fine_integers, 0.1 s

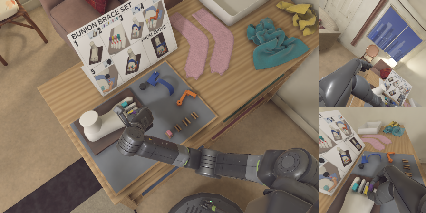R 556 -250 80, 61 -19 -77, -42 -90 -12, 8, tips 15 31 124, 15 62 125, 7 44 63, -10 42 56, -22 41 51. L 526 227 377, 11 -97 -21, -99 -11 2, 96, tips 15 12 123, 21 -106 124, 4 -106 125, -13 -107 122, -28 -104 102. Base. Camera 277 48 1019, 20 -36 -91, -87 -49 0
55639,-24959,7978,28355,-6890,10583,759,1493,3069,12426,1523,6233,12547,686,4424,6278,-974,4216,5607,-2169,4094,5091,52637,22681,37709,14629,-12874,11636,9600,1505,1196,12310,2111,-10564,12424,396,-10618,12530,-1255,-10691,12154,-2815,-10438,10222,0,0,0

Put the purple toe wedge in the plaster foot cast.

55651,-24931,6812,28219,-7009,10857,0,1623,4584,11981,1735,4875,12114,675,4425,6353,-983,4194,5598,-2111,4026,5157,52631,22674,37717,14632,-12883,11640,9600,1503,1195,12310,2112,-10562,12425,395,-10616,12531,-1257,-10692,12153,-2816,-10437,10222,-2,10,1
